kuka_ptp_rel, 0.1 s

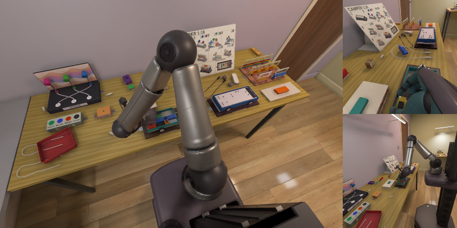R joints -4 45 45 122 90 -82 31, 464 116 94, 66 1 -75, 1 -100 0, 13, tips 16 27 125, 15 67 126, 6 43 72, -10 40 63, -21 39 57. Torso joints 659. Base. Camera 9 132 732, 52 -18 -83, -32 -95 0

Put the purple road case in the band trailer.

PTP_REL {A1 -0.15, A2 0.69, A3 -1.19, A4 -2.41, A5 -2.14, A6 0.45, A7 -0.97}
GRIP(13.7)
SET_middle({middle_x 0.0, middle_y -0.1, middle_z 1.6})
SET_ring({ring_x 0.0, ring_y 0.1, ring_z 1.1})
SET_little({little_x -0.1, little_y -0.1, little_z 1.5})
